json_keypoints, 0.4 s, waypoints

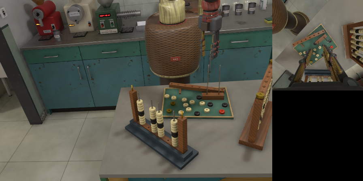R 483 140 267, -1 0 -100, 68 73 -1, 44. Base. Camera 1549 -79 781, -83 -12 -54, -6 99 -12
{"arm": {"points": [483.4, 140.7, 386.7, 461.0, 116.8, 266.9, 504.5, 163.8, 266.5]}, "base": [0.0, 0.0, 0.000]}

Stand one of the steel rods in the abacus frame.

{"arm": {"points": [489.3, 141.4, 321.3, 476.9, 124.1, 201.4, 505.5, 155.0, 201.3]}, "base": [0.2, 0.0, 0.000]}
